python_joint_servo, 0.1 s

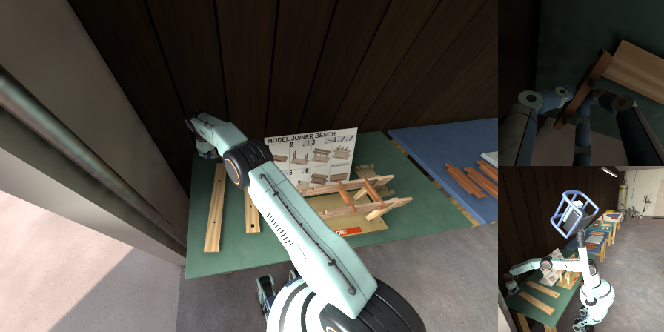R joints -26 66 36 -11 63 -134, 655 295 60, 17 -4 -98, -94 28 -17, 5, tips 0 -15 146, 5 6 145, -5 6 144. Torso joints 267. Base. Head -10 52. Camera 48 198 709, 61 -11 -79, -17 -99 0
arm.servo_j([-0.447, 1.146, 0.626, -0.189, 1.104, -2.342])
arm.gripper.move(0.005)
arm.move_thumb(0.000, -0.015, 0.146)
arm.move_index(0.005, 0.006, 0.145)
arm.move_middle(-0.005, 0.006, 0.144)
torso.move(0.267)
base.move(0.000, 0.000, 0.000)
head.move(-0.173, 0.906)

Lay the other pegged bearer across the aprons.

arm.servo_j([-0.439, 0.963, 0.901, -0.190, 1.031, -2.238])
arm.gripper.move(0.027)
arm.move_thumb(0.000, 0.013, 0.128)
arm.move_index(-0.023, -0.014, 0.118)
arm.move_middle(0.022, -0.013, 0.118)
